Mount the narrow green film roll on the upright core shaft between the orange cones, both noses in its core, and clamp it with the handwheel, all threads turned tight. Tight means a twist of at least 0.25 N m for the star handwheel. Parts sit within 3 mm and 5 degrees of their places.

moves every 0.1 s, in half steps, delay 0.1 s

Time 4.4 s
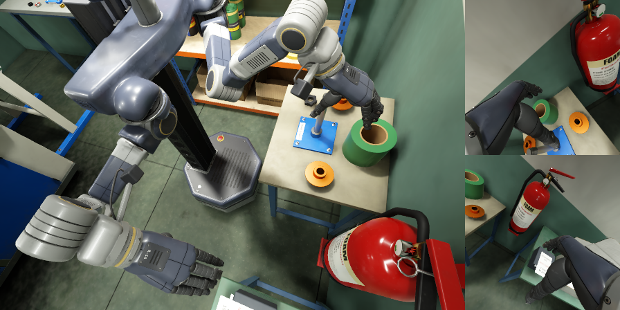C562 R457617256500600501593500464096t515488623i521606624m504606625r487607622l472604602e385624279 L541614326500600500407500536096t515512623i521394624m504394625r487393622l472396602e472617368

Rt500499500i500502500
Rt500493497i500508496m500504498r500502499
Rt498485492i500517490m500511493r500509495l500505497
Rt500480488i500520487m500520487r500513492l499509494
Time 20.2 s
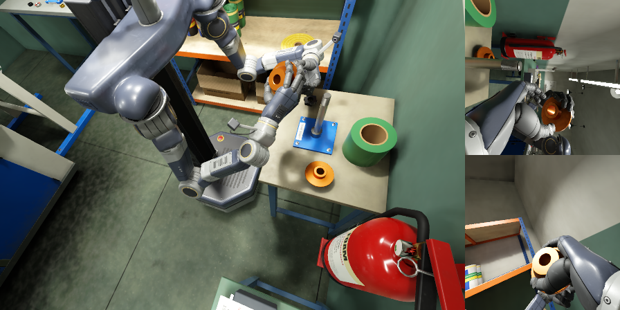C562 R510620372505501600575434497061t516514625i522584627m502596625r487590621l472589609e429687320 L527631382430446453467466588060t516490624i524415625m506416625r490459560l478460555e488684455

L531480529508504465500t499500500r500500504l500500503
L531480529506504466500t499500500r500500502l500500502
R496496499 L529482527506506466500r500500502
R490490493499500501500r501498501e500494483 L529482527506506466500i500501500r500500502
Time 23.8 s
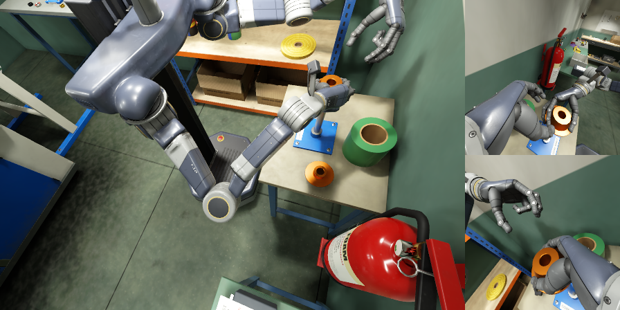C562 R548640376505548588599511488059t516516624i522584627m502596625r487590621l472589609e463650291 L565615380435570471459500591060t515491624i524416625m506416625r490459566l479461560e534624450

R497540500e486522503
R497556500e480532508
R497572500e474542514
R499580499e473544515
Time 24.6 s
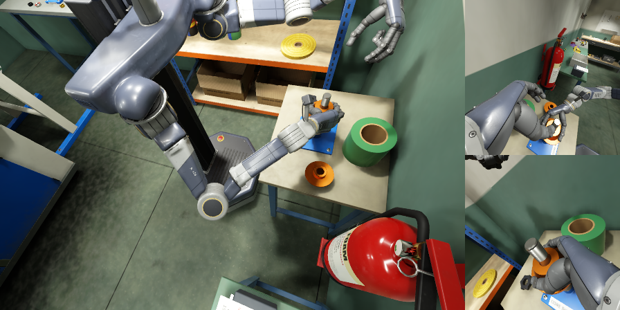C562 R548671376505548588599510488059t517516624i522584627m502596625r487590622l472589609e452666297 L565615380435570471459500591060t515491624i524416625m506416625r490459566l479461560e534624450

R497578500e480530519
R497566500e484524518
R499550499e488516514
R497536497e494510508
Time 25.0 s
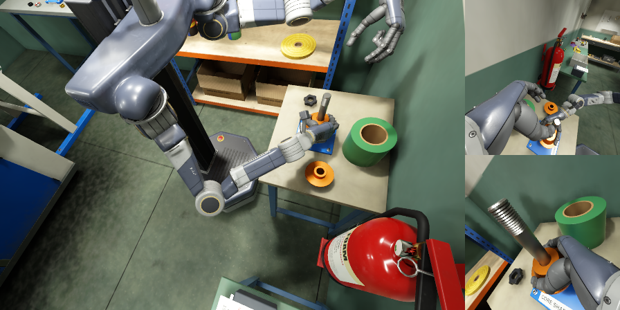C562 R548687376505548588599510488059t517516624i522584627m502596625r487590622l472589609e448672301 L565615380435570471459500591060t515491624i524416625m506416625r490459566l479461560e534624450

R496524499e497506506
R497510500e500502503
Re503498500
Rt499530493
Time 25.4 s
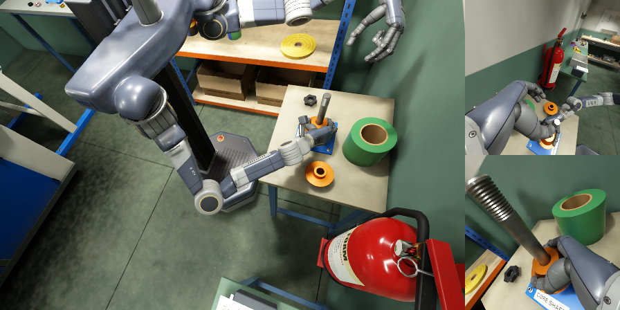C562 R548690376505548588599510488059t517516624i522584627m502596625r487590622l472589609e447673302 L565615380435570471459500591060t515491624i524416625m506416625r490459566l479461560e534624450

hold
R499502501500500500500t499523495i499495500m502489500r500496500 L497502500500502497500t500503500i500496500m500496500
Rt499508499i500498500m501496500r500499500 L501512496499502493500t500506500i500494500m500493500
R499500499t500499500i500501500m500501500r500501500l500501500 L507526490499502487500
Rt500498500i500502500m500502500r500503500l500502499 L514544486500504480500e497514500
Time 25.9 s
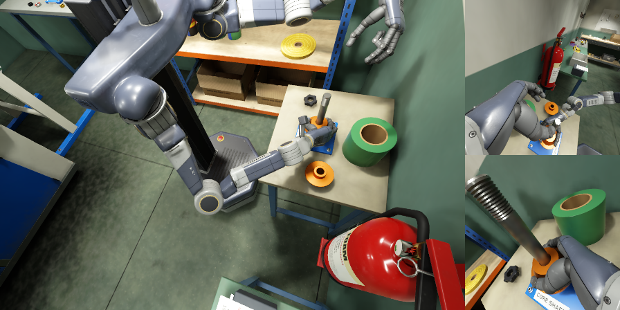C562 R548690376506548588599510488060t517515624i523584626m502597625r487590621l472589609e447672302 L566618379437573471460502592068t515495624i524411625m506411625r490459566l479461560e534626450

R497498497t500497500i499504500m500503500r500504500l500503499 L517556480500504472500e499518501
Rt500497500i499506500m500504500r500505500l500505498 L519562479500504469500
R497496494t499480500i498513500m501512499r501509500l500510496 L520566478499506467500
R496488479t499478499i498527494m502519494r501515498l500513493 L520568478499506467500
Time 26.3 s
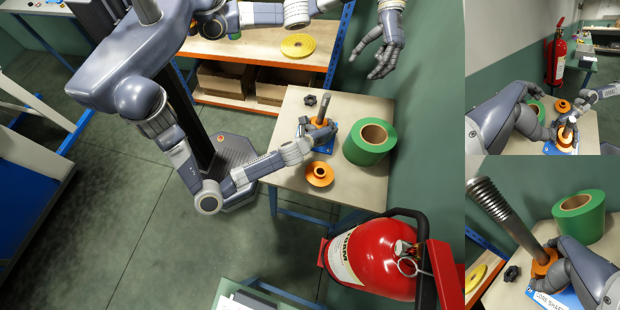C562 R548690375505548588599510488069t517511625i523588627m502601625r487595621l472592608e447672302 L571631375453584474465509593072t515497624i524410625m506409625r490459566l479461560e533631450

R496478459t499475494i498536484m501523487r501522493l499522486 L522570479499504467500
R495464435497500500500t499481493i499523488m501514490l499516489 L523570478499504467500
R493458421492498500500t499488494i500506495m500504496r500507497l499511493e492470460 L520568478501506466500
R493466432477496500500t499495497i500494503m500497502l500504497e502460456 L520568478501506466500e489532500
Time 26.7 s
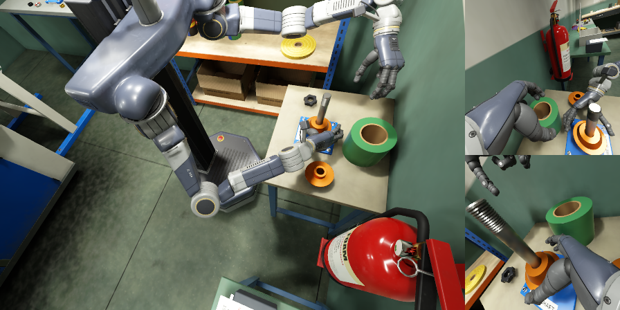C562 R547684364506549587599510488096t516481619i521623614m504624614r488617615l472610598e444669296 L577647370474593475472518594072t515497624i524410625m506409625r490459566l479461560e530640449

R492480449467496501500i500493504m500494504e512456461 L520568478499506467500e487534501
R494486459463496499500m500494505e513454465 L520564483498504469500
R495488463463496499500t501500500m500495504e516454468 L517558483499504473500
R493490465463494499500e517454472 L513542487499502479500
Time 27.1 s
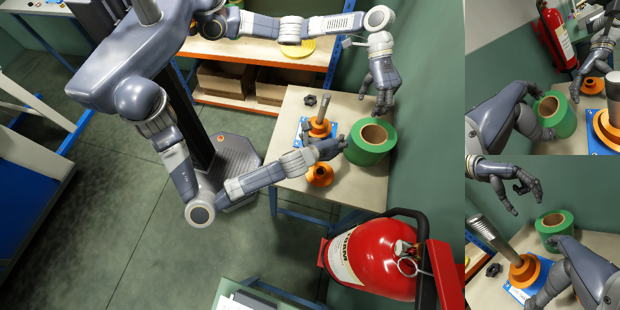C562 R546681352503569572599507489096t515478617i521615618m504618619r488616616l472613596e447659288 L583662366496597475481524595072t515497624i524410625m506409625r490459566l479461560e527647450

R493490465463494499500 L506528492500502486500
R493490465462496498500 L503512497
R492492466462496498500
R493490465463496499500 L497498500499500499500
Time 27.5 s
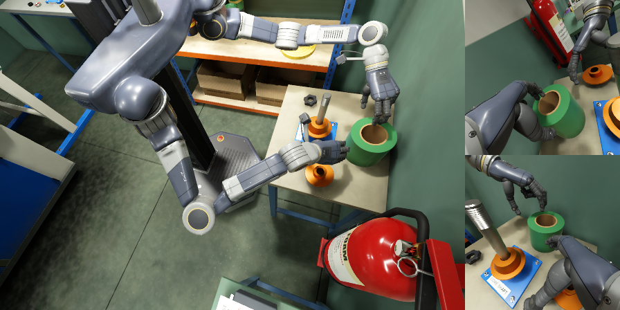C562 R545680343502587550600503491096t516479618i521615618m504616620r488616616l472613596e449650283 L585668364504597475485525596072t515497624i524410625m506409625r490459566l479461560e526649449

R493490465462496501500
R493492465462494501500e517454486
R493492467463494499500e517454489
R495492469466496499500e514462492
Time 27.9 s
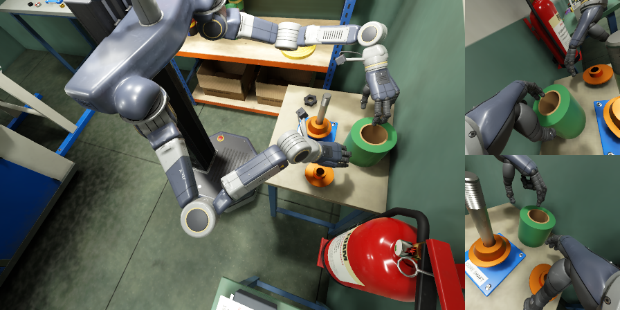C562 R544679334500597523600501494096t516479618i521615618m504616620r488616616l472613596e452640280 L585668364504597475485526595072t515497624i524410625m506409625r490459566l479461560e526650449

R493494470469496500500e511468495
R495496477475496500500
R495498486483498500500
R497498494492500500500
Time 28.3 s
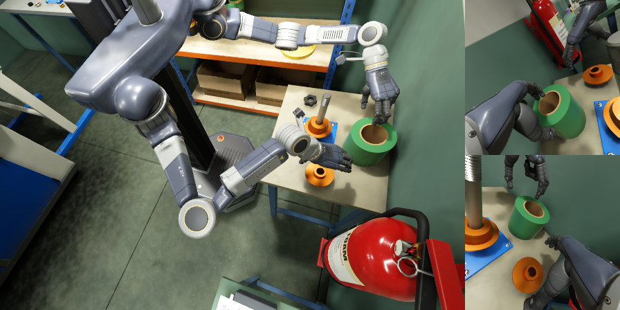C562 R543678327500600502600500497096t516479618i521615618m504616620r488616616l472613596e454635279 L585668364504597475485526595072t515497624i524410625m506409625r490459566l479461560e526649449

R499498499497500500500
L499498501
hold
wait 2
L499498501
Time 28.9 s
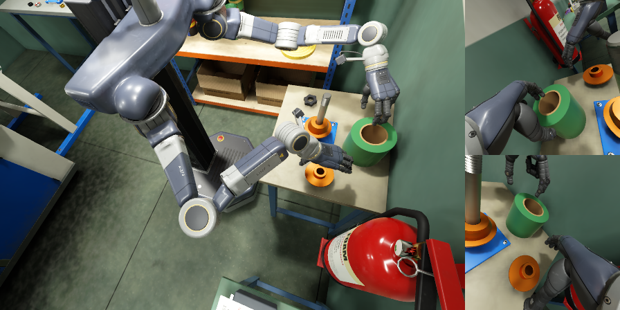C562 R543678326500600500600500497096t516479618i521615618m504616620r488616616l472613596e454635279 L585667364504597475485526595072t515497624i524410625m506409625r490459566l479461560e526649449

hold
L499498501
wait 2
L499512501t500490500i500510500m500509500
L499526501t500487500i500512500m500512500
L497540500i500506500m500511500
L497548500t500496500i500504500m500505500
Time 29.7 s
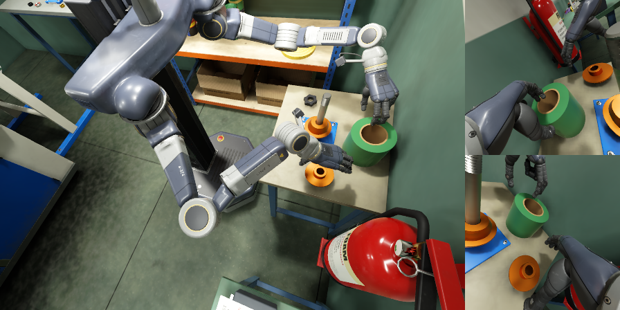C562 R543678326500600500600500497096t516479618i521615618m504616620r488616616l472613596e454635279 L585671364504597474485526595053t515487624i524420625m506419625r490459566l479461560e525652449

L499548501t500499500m500501500
L499542501t501489499i499508500m500505499r500500498l500499498
L497532500t500497500i500502500m500502500r500501500l501500500
L496524501t501488498i499506499m500507499r500500498l501500498
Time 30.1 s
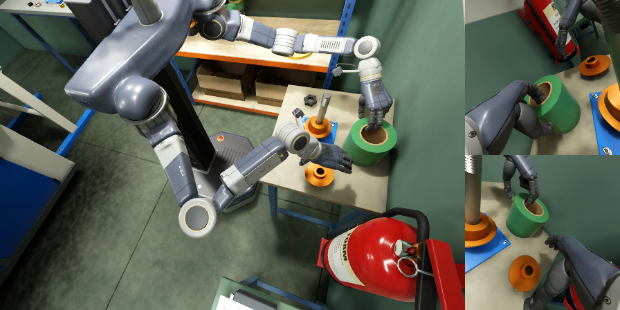C562 R543678326500600500600500497096t516479618i521615618m504616620r488616616l472613596e454635279 L585682364504597475485526595040t515480624i523425625m506424625r490459565l478461559e523656448

Lt500505500i500497500m500498500r500500501l500500501
L499502501m500497501
Lt499508501
hold
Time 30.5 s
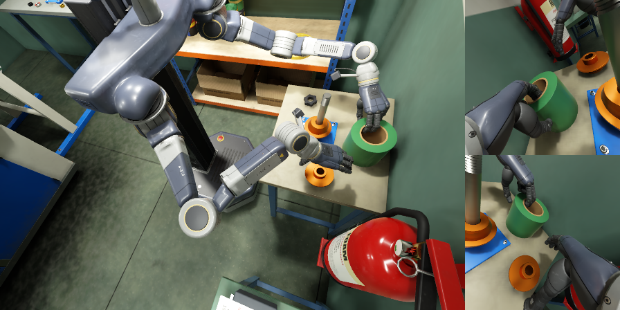C562 R543678326500600500600500497096t516479618i521615618m504616620r488616616l472613596e454635279 L585684364504597475485526595044t515482624i523423625m506423625r490460566l478461559e522657448

Lt500496500i500504500m500504500
Lt500487500i500511500m500512500
L499500501i500511500m500512500
Lt500490500i500508500m500509500
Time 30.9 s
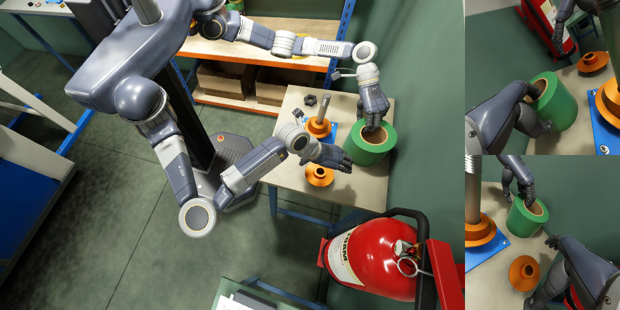C562 R543678326500600500600500497096t516479618i521615618m504616620r488616616l472613596e454635279 L585684364504597474485526595032t515476624i524429625m506429626r490460566l478461560e522657448

L497504503t500497499i500503499m500504498
Lt501485496i499508498m500509496r500500498l501500498
L499506504t503473490i498514496m500514493r500500497
Lt503470488i498516495m499517493l501500497
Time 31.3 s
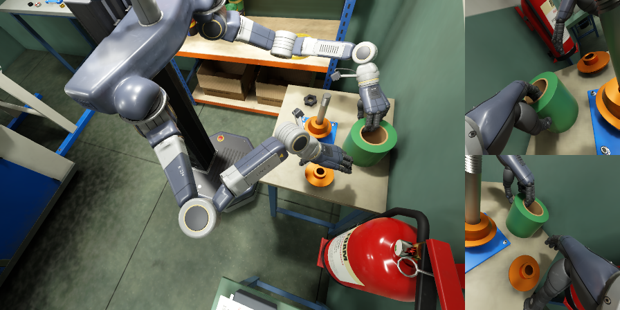C562 R543678326500600500600500497096t516479618i521615618m504616620r488616616l472613596e454635279 L585684364504597474485526595028t515473624i524430625m506430626r490460565l479461559e522657448

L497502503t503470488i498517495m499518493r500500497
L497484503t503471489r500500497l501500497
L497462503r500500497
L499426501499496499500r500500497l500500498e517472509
